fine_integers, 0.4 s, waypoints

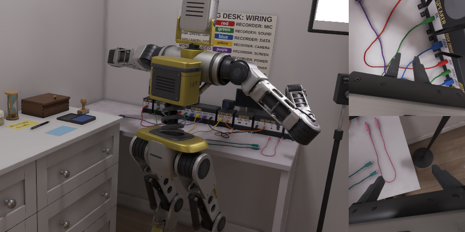R 384 -321 882, 46 8 -88, 17 -99 0, 110. L 392 428 845, 12 26 -96, 93 -37 2, 29. Base. Camera -1226 -873 1346, 77 58 -26, 61 -79 8
38444,-32080,88226,-29945,-2586,-7501,11000,39208,42840,84505,-24504,-16701,-3786,2882,0,0,0

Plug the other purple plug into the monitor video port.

38455,-32081,88217,-29951,-2585,-7495,11000,33021,53037,83744,-19462,-20561,-3820,2882,-1,0,1
